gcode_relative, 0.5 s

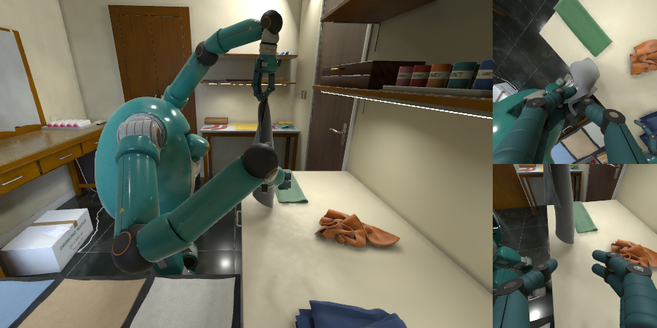R 376 -331 1060, 30 76 -58, 95 -32 7, 51, tips 0 -35 145, 12 34 146, -12 33 146. L 406 -58 1285, -4 20 -98, 60 -78 -19, 0, tips 0 4 145, 12 -5 147, -12 -2 145. Base. Camera 215 -911 1347, 15 92 -36, 99 -15 1

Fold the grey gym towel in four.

T1 G91 G1 X0.0 Y0.0 Z0.0 A0.0 B0.0 C0.0 S50.6
T2 G91 G1 X8.3 Y-1.3 Z-4.4 A-0.2 B-1.6 C-10.1 S0.0
